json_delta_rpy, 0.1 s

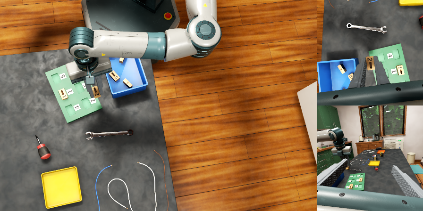R 648 -168 1085, 56 83 -7, 79 -56 -24, 128. L 689 249 936, 16 22 -96, 78 -62 -1, 21. Camera 951 488 2084, -28 -3 -96, -51 85 12

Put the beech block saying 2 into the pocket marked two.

{"right": {"position": {"x": -0.5, "y": -0.4, "z": 0.1}}, "left": {"position": {"x": 5.1, "y": -4.1, "z": -13.9}, "rotation": {"roll": 0.0, "pitch": 0.1, "yaw": 1.3}, "grip": 0.10}}
